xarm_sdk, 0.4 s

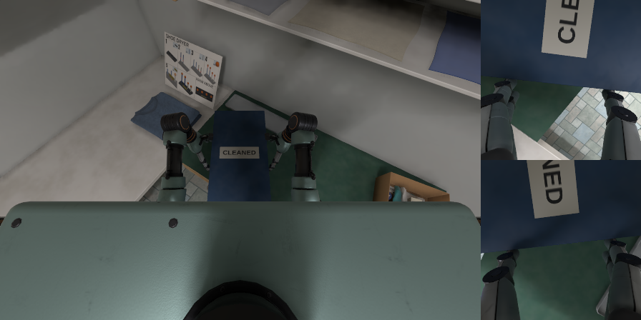R 442 -139 156, 0 29 -96, 100 -7 -2, 126, tips 0 -75 145, 12 74 147, -12 74 147. L 441 148 154, -1 -29 -96, -100 -7 3, 126, tips 0 74 146, 12 -74 146, -12 -74 146. Base. Head 0 66. Camera 114 -1 819, 41 0 -91, 0 -100 0
right.set_servo_cartesian([442.4, -139.5, 155.8, -178.9, -16.5, 85.8])
right.set_gripper_position(850)
right.move_thumb(0.0, -74.6, 145.4)
right.move_index(11.5, 74.1, 146.8)
right.move_middle(-11.5, 73.8, 146.5)
left.set_servo_cartesian([441.5, 148.3, 153.9, 178.4, -16.7, -85.7])
left.set_gripper_position(850)
left.move_thumb(0.0, 74.3, 145.9)
left.move_index(11.5, -74.4, 146.2)
left.move_middle(-11.5, -74.4, 146.4)
base.move(0.0, 0.0, 0.0)
head.move(0.0, 65.8)

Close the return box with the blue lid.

right.set_servo_cartesian([441.7, -135.4, 156.2, -178.8, -17.0, 85.3])
right.move_thumb(0.0, -73.3, 146.1)
right.move_index(11.5, 70.5, 148.5)
right.move_middle(-11.5, 73.9, 146.4)
left.set_servo_cartesian([441.2, 144.6, 154.7, 178.5, -17.3, -85.0])
left.move_thumb(0.0, 72.5, 146.0)
left.move_index(11.5, -71.4, 148.1)
left.move_middle(-11.5, -73.8, 146.4)
base.move(-7.0, -6.1, -1.7)
